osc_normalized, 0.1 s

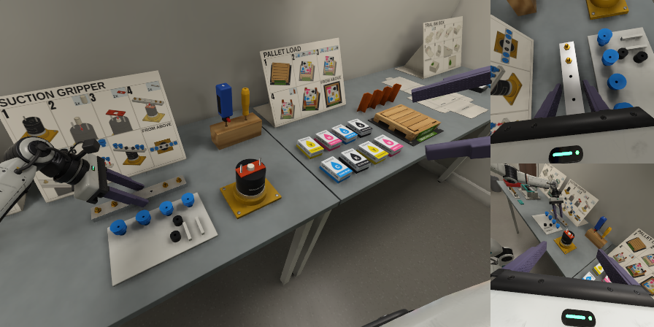R 331 -408 333, 58 63 -51, 79 -59 18, 128. L 623 131 19, 9 -54 -84, -99 -16 0, 55. Base. Camera 148 -28 520, 68 -24 -69, -34 -94 0

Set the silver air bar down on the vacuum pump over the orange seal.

[0.000, 0.000, 0.000, 0.000, 0.000, 0.000, -1.00, 0.000, -0.002, -0.002, 0.000, 0.000, 0.000, 0.77, 0.000, 0.000, 0.000]
